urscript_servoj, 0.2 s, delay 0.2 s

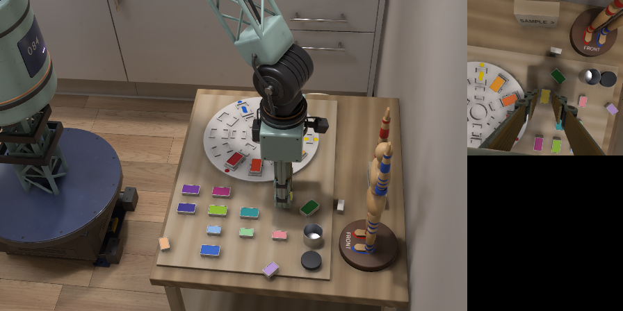R joints 25 60 88 0 33 -24, 825 -365 39, 0 0 -100, 0 -100 0, 38. Torso joints 155. Camera 903 -1215 1129, -14 65 -75, 99 14 -6
servoj([0.4290, 1.0444, 1.5309, -0.0047, 0.5673, -0.4260])
rq_move(200)
set_torso([0.155])

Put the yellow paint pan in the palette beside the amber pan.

rq_move(227)
